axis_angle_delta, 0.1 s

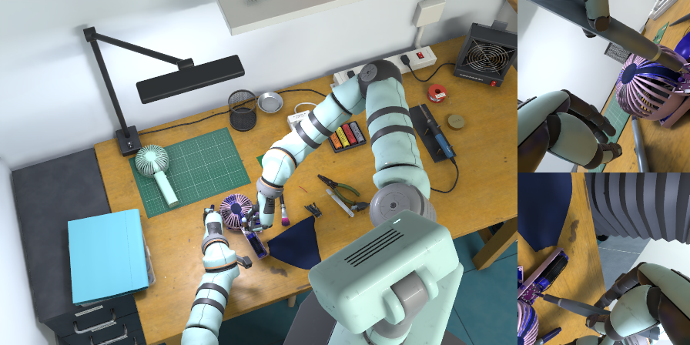R 375 -233 121, 59 29 -75, -63 74 -21, 1, tips 13 30 104, 13 50 106, 6 38 53. L 478 -217 54, 42 -23 -88, -43 81 -41, 9, tips 12 -29 104, 17 -50 105, 4 -50 105. Camera 103 288 1460, 20 -44 -88, -91 -42 0

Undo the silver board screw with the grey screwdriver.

right position: 0.2 -0.1 -0.2; rotation: -0.07 0.19 0.98 9.2; gripper: 0.0; thumb: 0.3 1.4 -0.5; index: 0.3 -1.5 -0.6; middle: 0.0 0.0 0.1
left position: 0.0 0.0 0.0; gripper: 0.8; thumb: 0.0 0.0 0.0; index: 0.1 0.0 0.1; middle: 0.0 0.0 0.0
